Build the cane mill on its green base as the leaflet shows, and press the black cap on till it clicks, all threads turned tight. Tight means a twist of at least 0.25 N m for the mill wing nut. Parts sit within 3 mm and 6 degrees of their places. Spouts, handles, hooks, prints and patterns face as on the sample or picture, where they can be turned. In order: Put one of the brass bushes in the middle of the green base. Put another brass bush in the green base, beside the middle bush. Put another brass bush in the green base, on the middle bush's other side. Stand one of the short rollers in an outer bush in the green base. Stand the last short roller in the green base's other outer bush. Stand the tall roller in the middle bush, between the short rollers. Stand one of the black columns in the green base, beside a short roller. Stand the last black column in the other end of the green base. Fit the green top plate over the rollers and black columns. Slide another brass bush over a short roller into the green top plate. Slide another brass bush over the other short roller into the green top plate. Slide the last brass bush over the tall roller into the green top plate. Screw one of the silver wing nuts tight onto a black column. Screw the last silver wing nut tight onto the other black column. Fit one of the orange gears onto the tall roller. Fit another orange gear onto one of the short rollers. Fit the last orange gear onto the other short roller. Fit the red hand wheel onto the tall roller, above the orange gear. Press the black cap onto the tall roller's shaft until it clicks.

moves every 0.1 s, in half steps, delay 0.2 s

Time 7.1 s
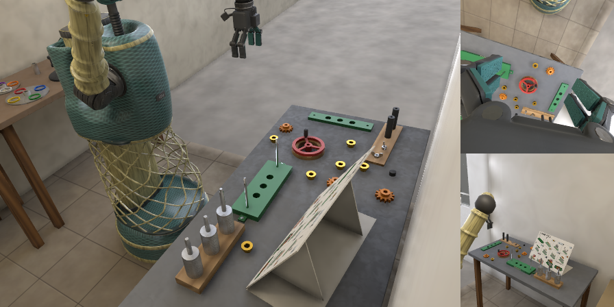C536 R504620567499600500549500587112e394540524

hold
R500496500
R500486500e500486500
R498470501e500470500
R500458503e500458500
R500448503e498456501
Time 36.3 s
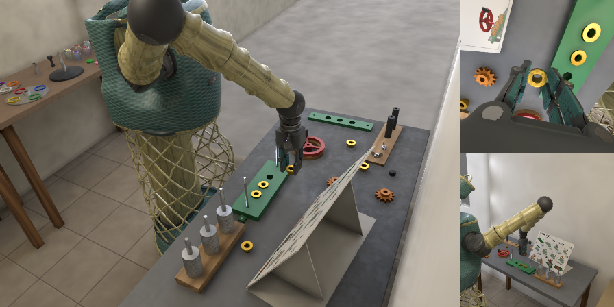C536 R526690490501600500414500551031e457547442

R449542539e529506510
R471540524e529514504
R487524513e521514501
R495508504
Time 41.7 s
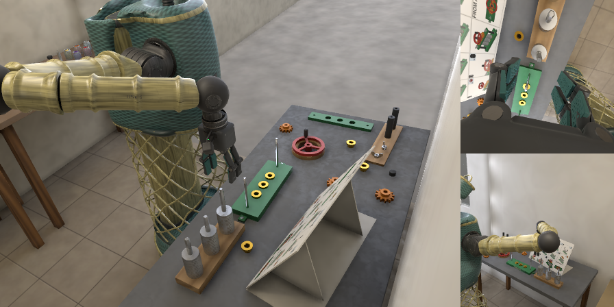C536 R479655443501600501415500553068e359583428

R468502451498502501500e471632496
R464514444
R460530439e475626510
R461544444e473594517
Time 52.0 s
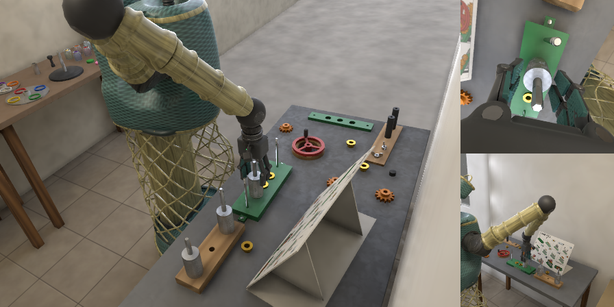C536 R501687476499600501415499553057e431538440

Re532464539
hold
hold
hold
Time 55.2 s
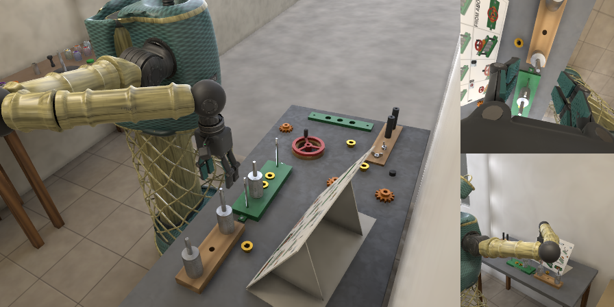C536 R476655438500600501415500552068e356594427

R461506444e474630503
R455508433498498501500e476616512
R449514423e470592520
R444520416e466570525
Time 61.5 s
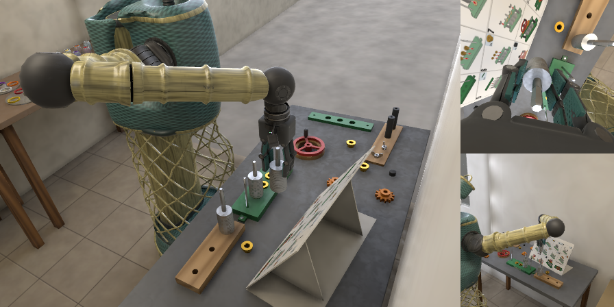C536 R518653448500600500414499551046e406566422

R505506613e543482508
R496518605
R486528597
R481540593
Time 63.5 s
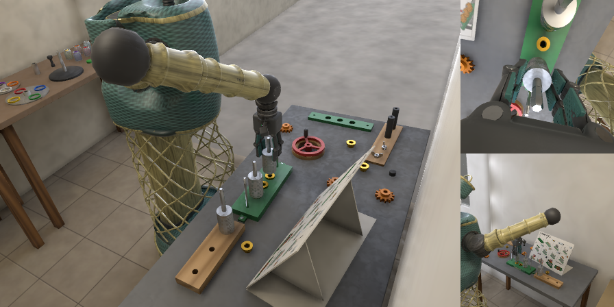C536 R514681498500600501414499550046e439563427

R500502500
R500506500
R500508500
hold
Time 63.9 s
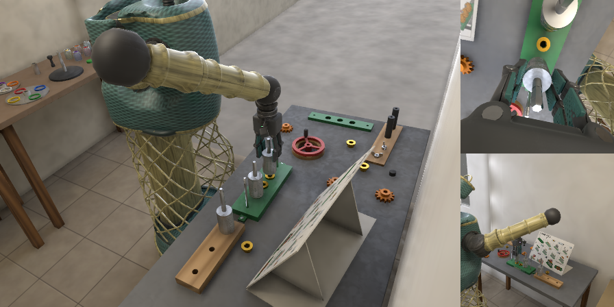C536 R514682498500600501414499550046e439563427

hold
hold
R500504500
R500514500
R500514500
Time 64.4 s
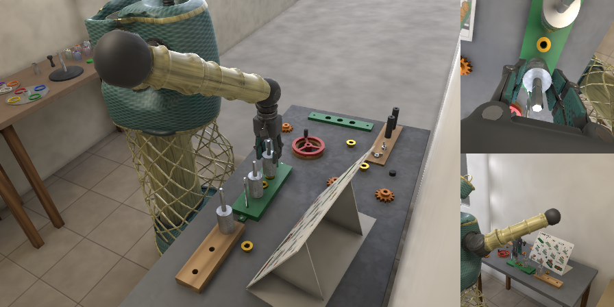C536 R514683498500600501414499550046e440564426

R500508500
R500502500
hold
hold
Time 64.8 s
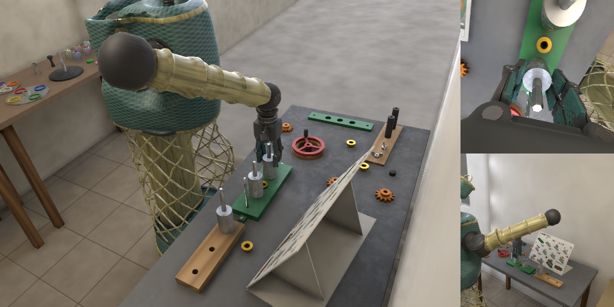C536 R514687498499600501414499550046e442565426

R500496500
R500500500500500500511
hold
hold
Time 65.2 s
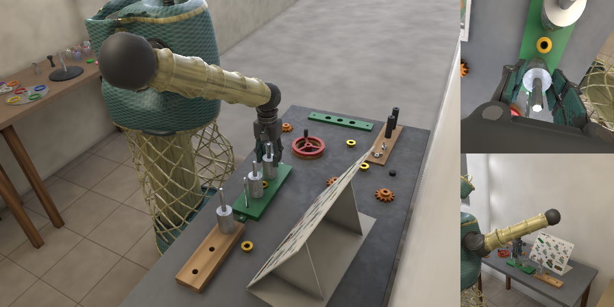C536 R514687498499600501414499550050e442565426

hold
hold
hold
R498478501e487494500
R500456503e477486501
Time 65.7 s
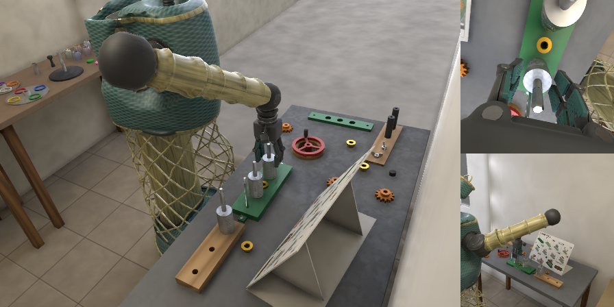C536 R514687498499600501414499550057e442565426

R500434503e467472504
R500420503e461466509
R501416502e458466509
R500418500e461470509
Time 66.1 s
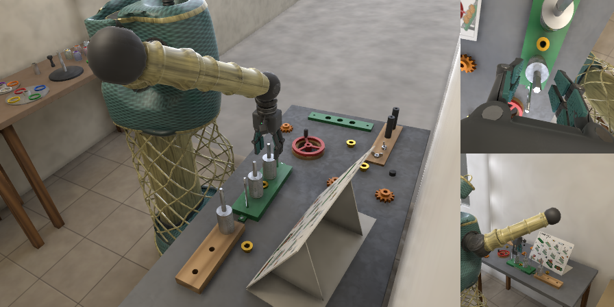C536 R514674498500600501414499550057e435560427

R500434500e471474509
R501452502e479482507
R501476502e490492503
R500492500
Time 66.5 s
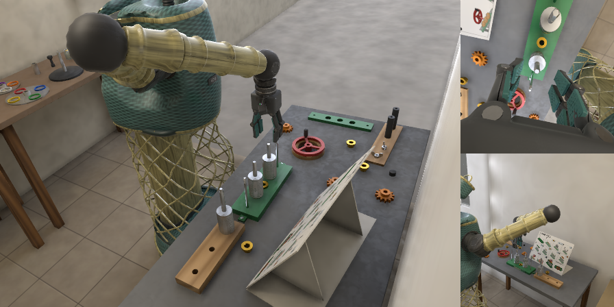C536 R514660498500600501414499550057e428554429

hold
hold
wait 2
R496504501500498503500e504492505
R492508499502496506500e508484509
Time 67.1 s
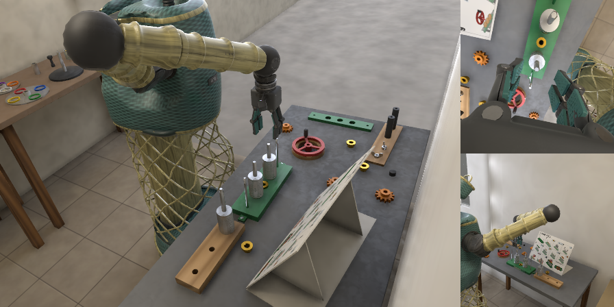C536 R514659498499600501414499550057e427554429

R487512500504496507500e509478514
R483514498503496510500e510470518
R478516495503496513500e510464525
R475516492506494513500e510456531
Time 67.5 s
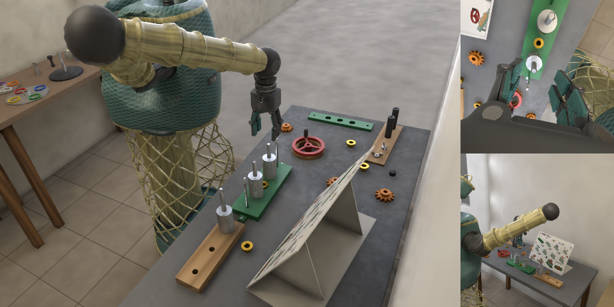C536 R512661498495600503412494548057e429550432

R471518487506496513500e511450535
R469516481506498513500e510444541
R467514475506498513500e508440548
R466508468506500513500e506436555
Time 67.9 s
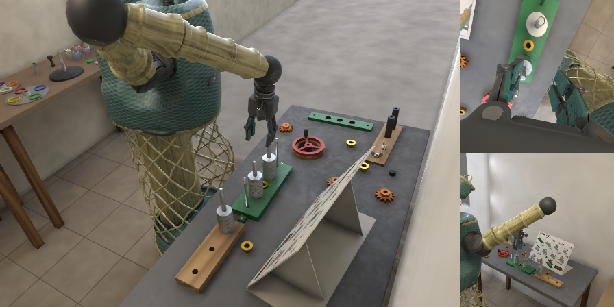C536 R506665495485599506412484545057e431539439

R465504461506504511500e504434559
R466498453504506507500e501432564
R468492446503508503500e497430569
R469486440500512500500e493432573
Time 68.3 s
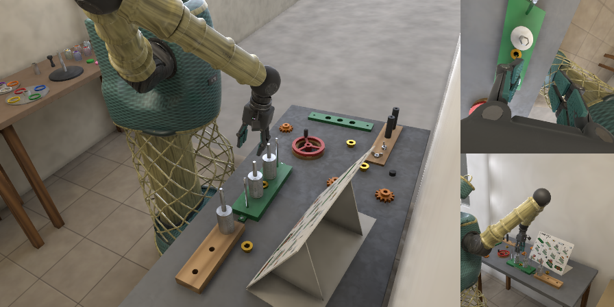C536 R499667488477597512414474545057e431526451

R467482434499514498500e493434576
R468476430496514495500e490438579
R470468426494514492500e487442578
R469462425492514491500e484446578
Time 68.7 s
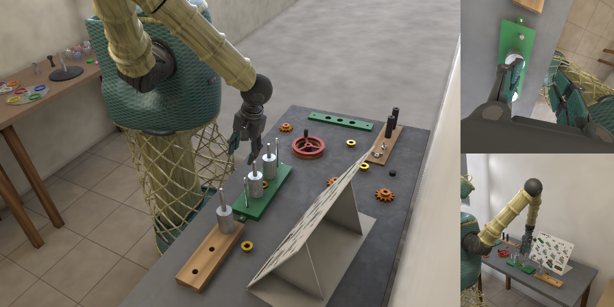C536 R492664474479597515419474552057e428512466

R467460426490514490500e485452577
R469458427488514489500e486456574
R470458432487512487500e486462568
R470458439488512489500e486468561
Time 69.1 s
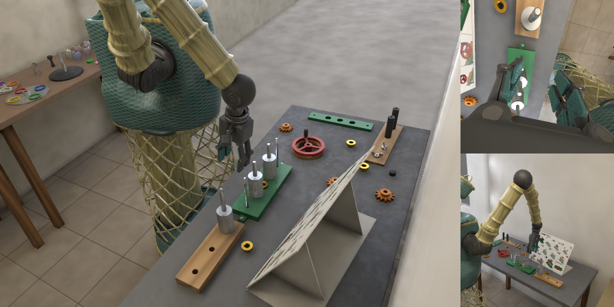C536 R484655456489599511424485563057e424502481

R472460448488510492500e488474554
R476466455489508493500e491478546
R479472465491506495500e494484536
R485480476493504495500e496488527
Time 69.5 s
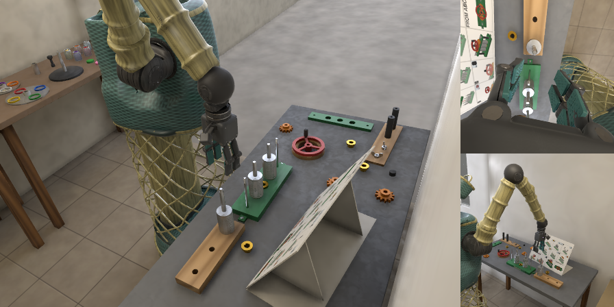C536 R479647445497600504428495569057e420497492

R493488488
R497496497497502500500
hold
R501500502
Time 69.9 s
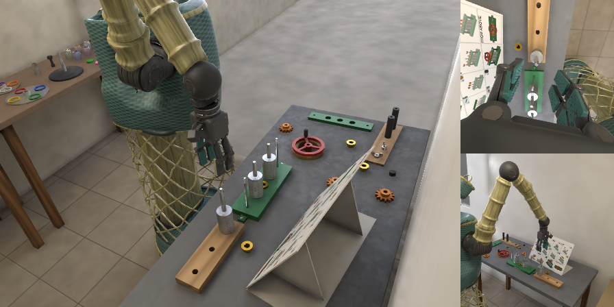C536 R476644440500600501430500571057e419495496

hold
R500502500500500500511
R500514500
R501530502500498500500
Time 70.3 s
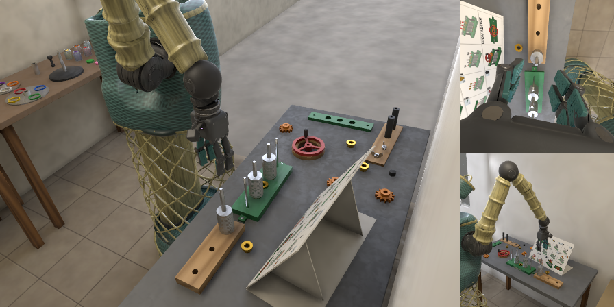C536 R476644440500600500430500572057e420495496

R503550500
R503562500500498500500
R501554502
R501538502500498500500
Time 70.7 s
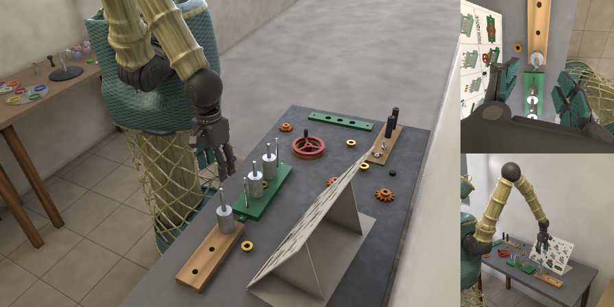C536 R476652440500600500430500571068e425498490

R500518503
hold
hold
hold
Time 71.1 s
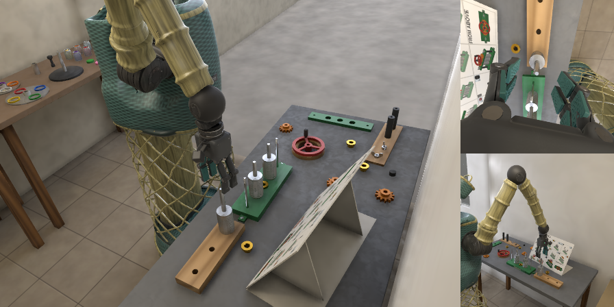C536 R476659441500600500429500570068e429500486

R502520499
R503540500
R503554500
R500558500
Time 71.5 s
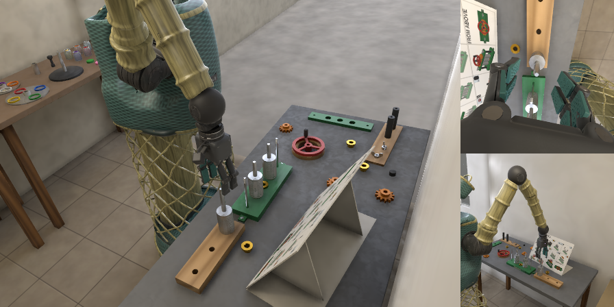C536 R477663441500600500429500570068e431502483

R498558501
R501556502
R501558502
R500556500
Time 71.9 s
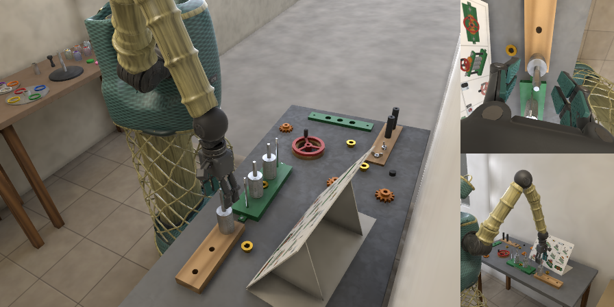C536 R477676441500600500429500570068e440508475

R500548500
R500536500
R500520503
hold
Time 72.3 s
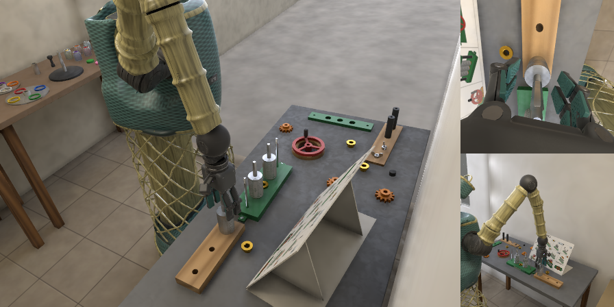C536 R477686440500600500429500570068e447515469

hold
R500498500500500500460
R500500500500500500460
R500500500500500500460
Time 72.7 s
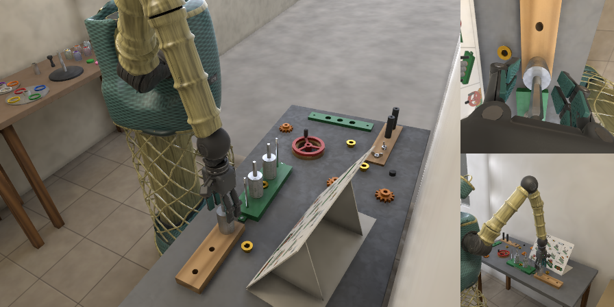C536 R477687441500600500429500570063e448515468

R500500500500500500460
R500500500500500500490
R500500500500500500490
R500500500500500500490
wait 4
R500478500
R501452502
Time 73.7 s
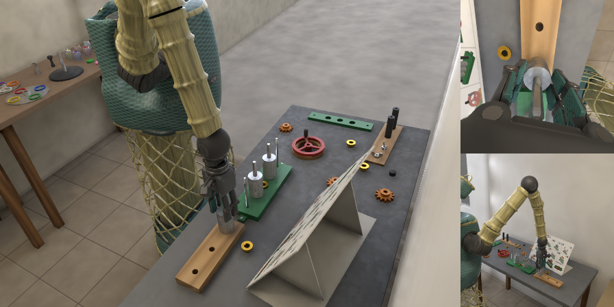C536 R477687441500600500429500570045e448515468

R504420507e452450552
R507394515500498500500e443444570
R516388526500496500500
R522394533500496500500
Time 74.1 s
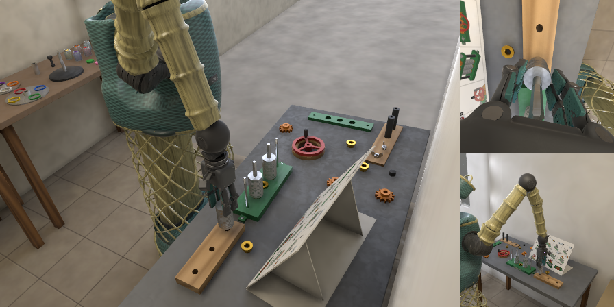C536 R477676441500600501429499570045e439506478

R530402543500494500500
R535408552500492500500
R540414561500490500500
R543424565500490500500e480472571
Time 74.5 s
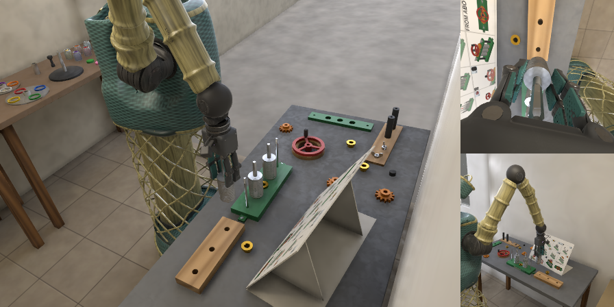C536 R482655449499600501426499567045e429496495

R542442561500492500500e513476582
R539458556502492499500e551480606
R537466555502492499500e577486628
R543472565500490500500e580494629
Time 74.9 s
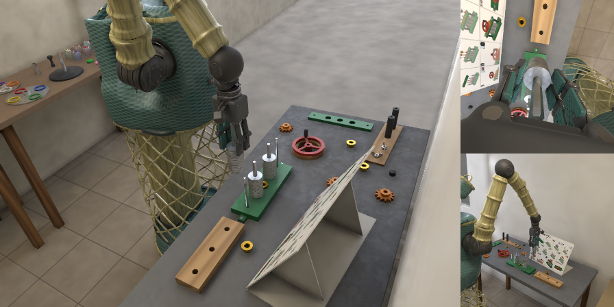C536 R491641461499600501422499562045e431491513

R553486580498488501500e575504617
R553516580498488501500e566510578
R550548573500488500500e563516529
R539574554502490499500e564524486
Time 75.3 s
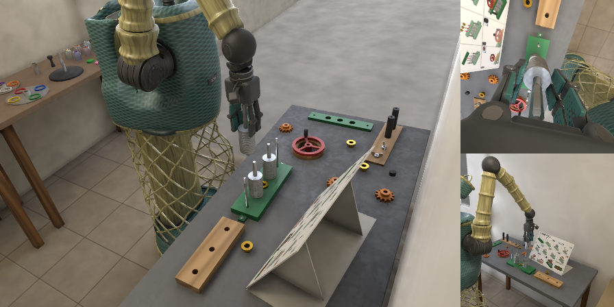C536 R500638476499600501417499556045e447491536

R526590535502494499500e569528458
R514596520e572536443
R507594512e573542437
R501586507e566544438
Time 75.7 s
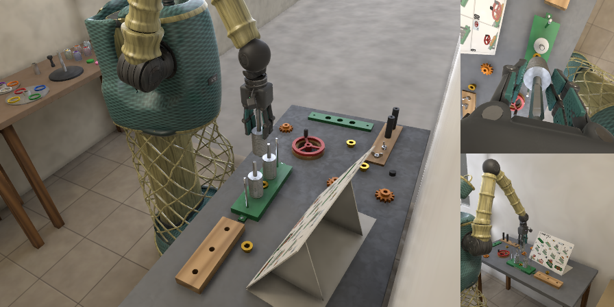C536 R508655486499600501414499551045e462497529

R500576503e560542443
R498564501
R498552501
R500530503
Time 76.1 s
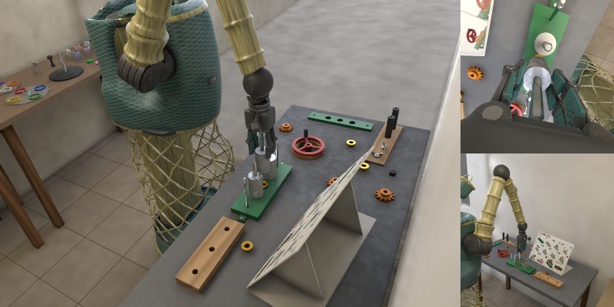C536 R508674487500600501414499551045e475505517

R500508503
hold
hold
R497500500
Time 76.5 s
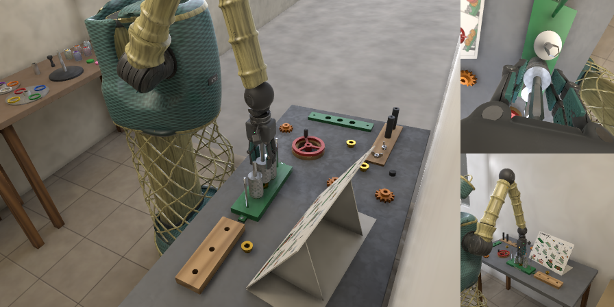C536 R508680487499600501414499551045e479508513

R497504500
R497508503
R498508501
R498504501
